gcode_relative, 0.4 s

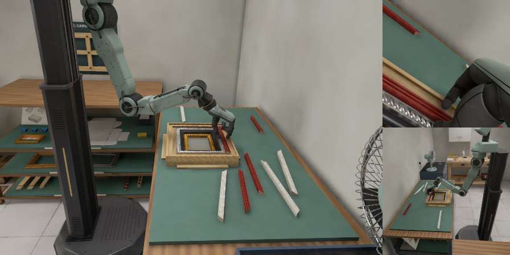R 632 -179 77, 5 0 -100, 100 -8 5, 12, tips 20 34 148, 21 77 150, 8 54 76, -13 52 67. Base. Camera 345 -1307 614, 11 91 -40, 99 -10 4

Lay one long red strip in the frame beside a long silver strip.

G91 G1 X-0.3 Y0.1 Z4.3 A0.0 B0.0 C0.0 S15.3
